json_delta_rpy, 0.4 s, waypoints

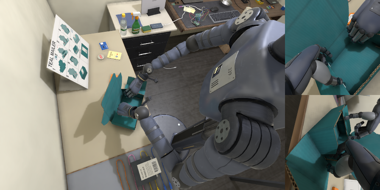R 470 -36 847, 53 17 -83, -20 98 7, 22, tips 16 31 122, 21 65 124, 4 70 124, -12 68 122, -28 69 109. L 426 115 898, 1 -1 -100, -98 20 -1, 50, tips 16 -3 125, 15 -91 125, 6 -44 74, -10 -40 66, -21 -39 59. Base. Camera 313 380 1747, 6 -44 -90, -92 -38 12

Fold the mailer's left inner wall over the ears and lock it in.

{"right": {"position": {"x": -2.2, "y": 6.2, "z": -1.1}, "rotation": {"roll": -0.2, "pitch": 1.1, "yaw": -0.8}, "grip": 0.19, "thumb": {"thumb_x": -0.9, "thumb_y": 3.5, "thumb_z": 0.7}, "index": {"index_x": -0.6, "index_y": -3.0, "index_z": 1.0}, "middle": {"middle_x": 0.0, "middle_y": -2.7, "middle_z": 0.4}, "ring": {"ring_x": 0.0, "ring_y": -4.0, "ring_z": 0.0}, "little": {"little_x": 0.0, "little_y": -4.0, "little_z": 0.0}}, "left": {"position": {"x": -1.4, "y": 0.9, "z": -2.1}, "rotation": {"roll": 0.1, "pitch": -0.2, "yaw": 0.2}, "grip": 0.53, "thumb": {"thumb_x": 0.7, "thumb_y": 2.6, "thumb_z": -0.1}, "index": {"index_x": 0.0, "index_y": -0.6, "index_z": 0.5}, "middle": {"middle_x": 0.0, "middle_y": 0.0, "middle_z": 0.1}, "ring": {"ring_x": -0.1, "ring_y": -0.6, "ring_z": -0.6}, "little": {"little_x": 0.5, "little_y": -0.2, "little_z": -0.5}}, "base": {"forward": -0.1, "left": 0.0, "turn_left": 0.0}}
